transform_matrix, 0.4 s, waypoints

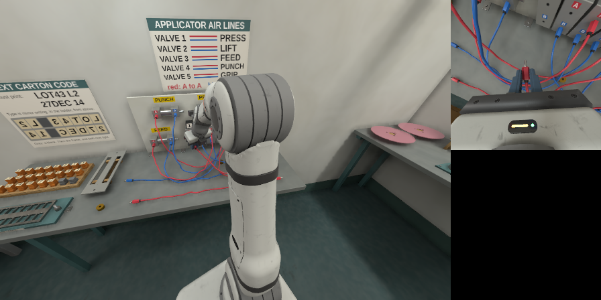R 601 -54 171, 48 10 -87, 18 -98 -1, 15. Base. Head -29 37. Camera -1 108 601, 70 -39 -60, -49 -87 0
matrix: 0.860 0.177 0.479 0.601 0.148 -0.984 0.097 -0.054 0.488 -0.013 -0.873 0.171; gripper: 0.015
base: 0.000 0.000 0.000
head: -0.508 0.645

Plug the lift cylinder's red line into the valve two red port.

matrix: 0.860 -0.183 0.476 0.658 -0.163 -0.983 -0.083 -0.107 0.483 -0.006 -0.875 0.167; gripper: 0.000
